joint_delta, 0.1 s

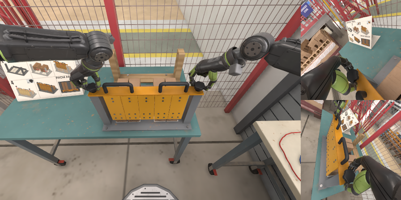R joints 100 59 -100 102 103 -52 -14, 503 -207 299, 0 -1 -100, 59 81 -1, 40, tips 15 19 124, 24 74 126, 6 75 125, -10 40 65, -21 40 59. L joints 113 34 -117 101 81 -101 139, 495 242 298, 1 0 -100, -23 -97 0, 39, tips 15 -22 124, 23 -76 125, 6 -75 124, -10 -40 63, -21 -39 57. Torso joints 458. Base. Head 0 50. Camera 101 -1 683, 64 0 -77, 0 -100 0

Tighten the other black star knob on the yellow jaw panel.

R534508463574319513817484t502519496i499489498m500491498r500500497l501500497 L515550495578415565373485t501482496i499511498m500509498r500500498l500500498
